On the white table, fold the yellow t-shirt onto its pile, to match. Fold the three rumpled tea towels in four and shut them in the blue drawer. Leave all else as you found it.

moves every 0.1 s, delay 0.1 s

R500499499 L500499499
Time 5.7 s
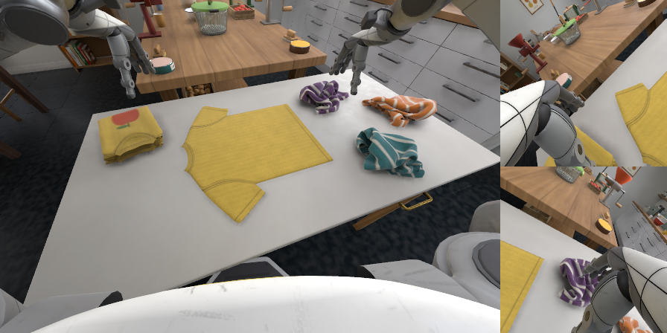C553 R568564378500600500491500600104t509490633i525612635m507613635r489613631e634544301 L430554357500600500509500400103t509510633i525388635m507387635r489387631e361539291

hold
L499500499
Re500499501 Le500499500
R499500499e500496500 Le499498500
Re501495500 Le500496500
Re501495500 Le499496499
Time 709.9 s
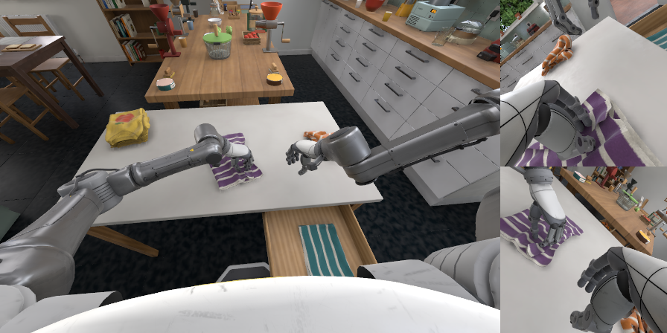C553 R541628344499600499457500590039t514523634i525578635m506579635r489579631e625528308 L490652360503600501405503468017t516466635i524432635m507432635r488432632e393603302

L503500500t500503500i500497500m500497500r500497500
L503500500
L502501500t499505500i500495500m500494500r500496500
L502501500t500502499i501497500m500496500r500499500
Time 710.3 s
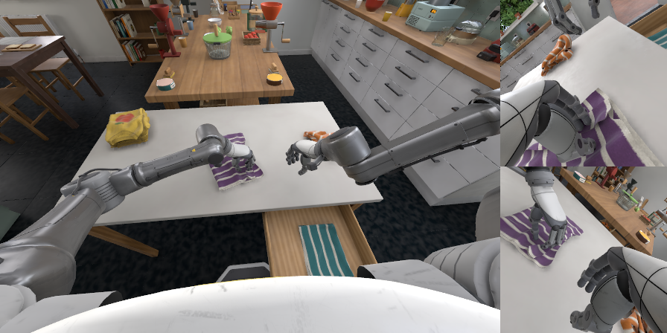C553 R541628344499600499457500590039t514523634i525578635m506579635r489579631e625528308 L491652360503600501405503468022t515469635i524430635m507430635r488429632e394604303

L502501500t499506499i501493500m500493500r500496500
L502501500t499504500i501495501m500496501r500498500
L502501500t499507500i500492501m500493501r500495500
L502501500t499506501i500493501m500494501
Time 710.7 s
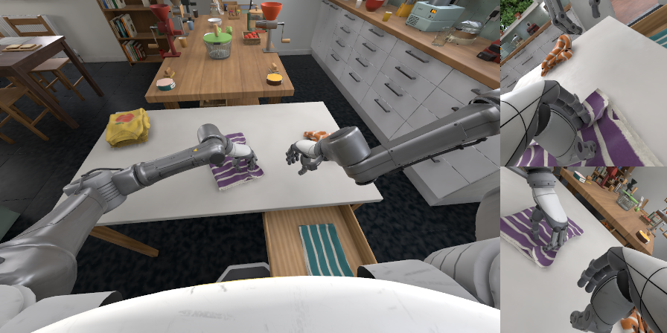C553 R541628344499600499457500590039t514523634i525578635m506579635r489579631e625528308 L492652361503600501405503468030t515473634i525426635m507425635r488425632e395604303

L503501500t498509500i500489500m500491500r500494500
L503502500t499507500i500492500m500494500r500497500
L502502500t499509500i500491500m500492500r500495500
L502501500
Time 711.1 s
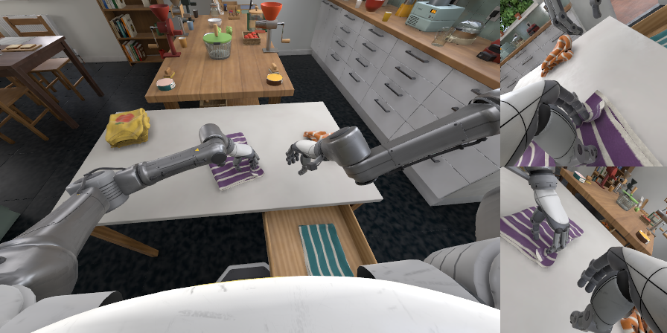C553 R541628344499600499457500590039t514523634i525578635m506579635r489579631e625528308 L494653361503600501405503468045t514479634i525417635m506419635r488419632e397604304

L502501500t498510500i500493500m500491501r500495500
L502501500t498510500i500494500m500492501r500496500
L501501500t498511500i500494500m500490501r500495500
L501501500t498510500i500499500m500492500r500496500
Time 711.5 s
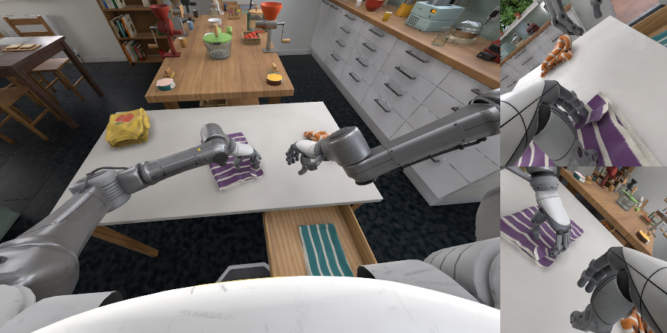C553 R541628344499600499457500590039t514523634i525578635m506579635r489579631e625528308 L495653361503600501405503468059t513485634i525409635m506412635r488414632e398604304

L501501500t498511500m500491500r500496500
L502501500t498510499i500501500m500496500r500496500
L501501500i500499500m500501500r500496500
L501501500t499507499i500496500m500501500r501495500
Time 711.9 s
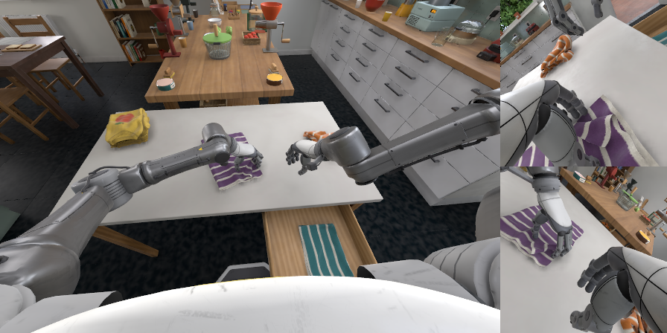C553 R541628344499600499457500590039t514523634i525578635m506579635r489579631e625528308 L496653362502600501405502468073t511496633i525409635m506403635r488409632e399604305

L501500500
L502501500t499505500i500495500m500497500r500495499
L502501500
Lt500501501m500498500
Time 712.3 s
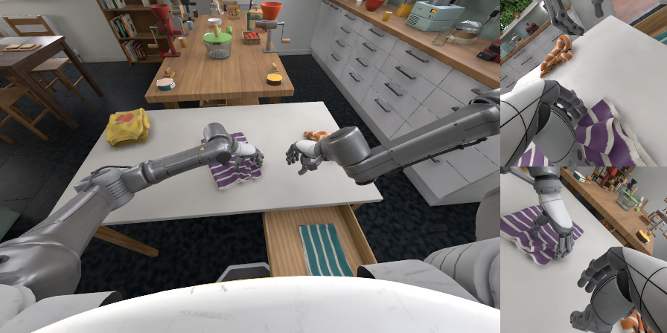C553 R541628344499600499457500590039t514523634i525578635m506579635r489579631e625528308 L497653362502600501405502468080t510501633i525404635m506404635r489404632e400604305

Lt500498501r500499500
L499501500t501496501
Lt501496500
L499502499t501494500
